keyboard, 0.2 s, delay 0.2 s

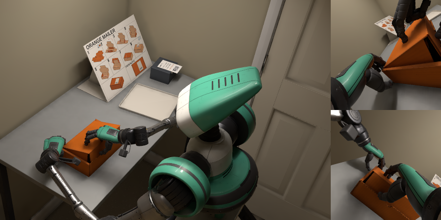R -136 1256 1242, -43 89 14, -84 -45 30, 54, tips 16 14 124, 24 82 125, 7 82 125, -10 40 66, -21 39 59. L -274 1305 1246, 0 90 44, 2 44 -90, 41, tips 15 -19 124, 21 -75 126, 4 -75 126, -12 -76 121, -27 -78 109. Base. Camera 2158, 8 64 77, 99 -12 0

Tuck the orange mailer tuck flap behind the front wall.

R> d2 f5 s2 k2 l7 x1 thumb -2 -3 0 ring 1 0 0
